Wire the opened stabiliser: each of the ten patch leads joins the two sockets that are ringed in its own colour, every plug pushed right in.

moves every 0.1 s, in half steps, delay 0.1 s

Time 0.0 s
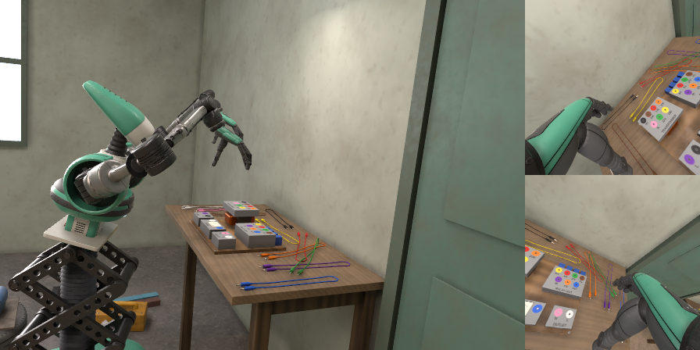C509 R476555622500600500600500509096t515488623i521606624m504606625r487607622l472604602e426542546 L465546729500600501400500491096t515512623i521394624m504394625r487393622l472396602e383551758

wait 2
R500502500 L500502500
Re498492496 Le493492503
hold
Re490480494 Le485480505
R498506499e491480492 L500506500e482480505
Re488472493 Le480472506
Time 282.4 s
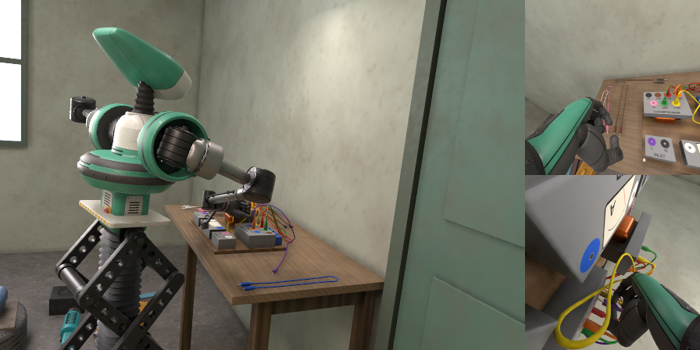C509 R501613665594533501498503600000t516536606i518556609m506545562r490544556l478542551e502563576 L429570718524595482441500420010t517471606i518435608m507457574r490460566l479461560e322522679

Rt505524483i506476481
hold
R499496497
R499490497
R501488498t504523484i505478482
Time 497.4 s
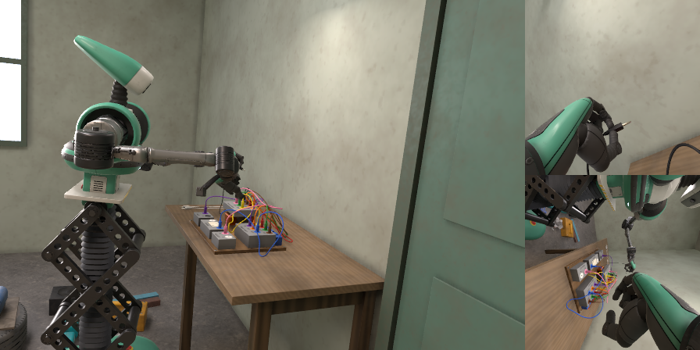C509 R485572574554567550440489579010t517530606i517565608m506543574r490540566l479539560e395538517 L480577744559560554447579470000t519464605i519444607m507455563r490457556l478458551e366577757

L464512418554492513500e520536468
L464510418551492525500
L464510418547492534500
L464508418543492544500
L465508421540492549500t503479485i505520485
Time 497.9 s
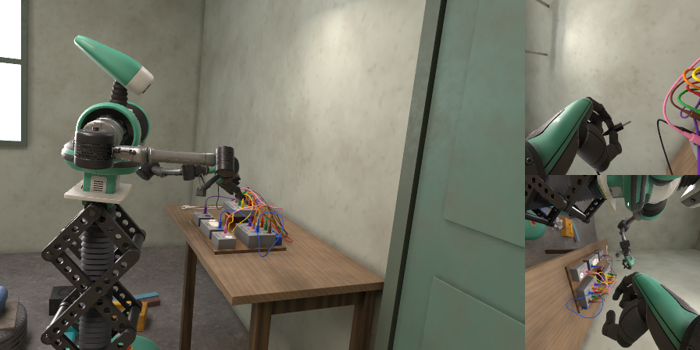C509 R485572574554567550440489579010t517530606i517565608m506543574r490540566l479539560e395538517 L470578723546538580433574503000t519464605i519444608m507455563r490457556l478458551e371586748

L464510423535494553500t502481488i504518487
L464514425531498553500t501485491i503514491m500500499r499499499l500500499
L465524435525502551500t501490494i502511494m500500498
L467536448519508548500i502510494m500500499
L467552463513514544500e476522475
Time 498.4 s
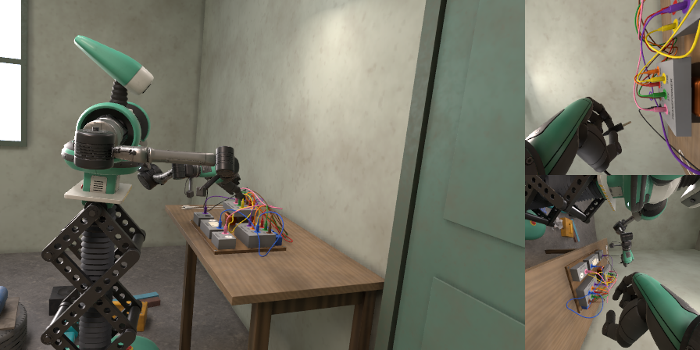C509 R485572574554567550440489579010t517530606i517565608m506543574r490540566l479539560e395538517 L460582705529531590408535517000t519464606i519444608m507455561r489456555l478458550e379594735

L469566474507518538500m500500501l500500501
L474574481503516533500t501490495
L480576487501514524500
L485570493499510516500
L493560496499506509500
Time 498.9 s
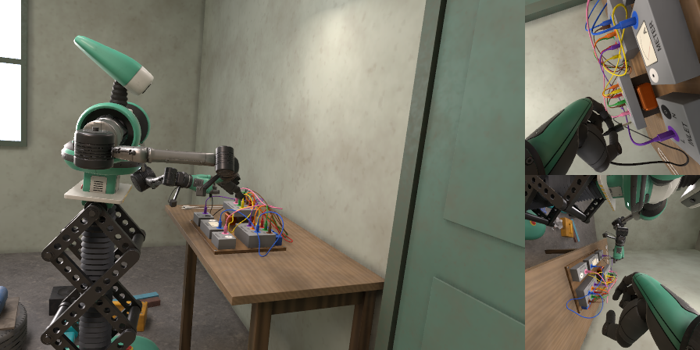C509 R485572574554567550440489579010t517530606i517565608m506543574r490540566l479539560e395538517 L454600699531535588405506531000t519465606i519444608m507455562r489456555l477458551e372598733

L497542498
L498526499
L500512500
hold
hold
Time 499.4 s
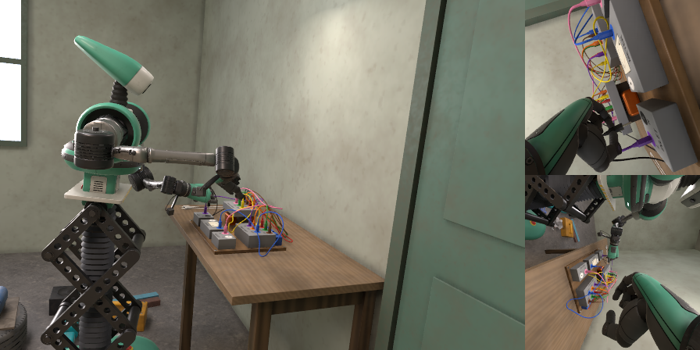C509 R485572574554567550440489579010t517530606i517565608m506543574r490540566l479539560e395538517 L453609698532536588406503533000t519465606i519444608m507455562r489456555l477458551e369598734

hold
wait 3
L498514499507500500500
L498528496513500501500
L498532496512500500500
L499524497
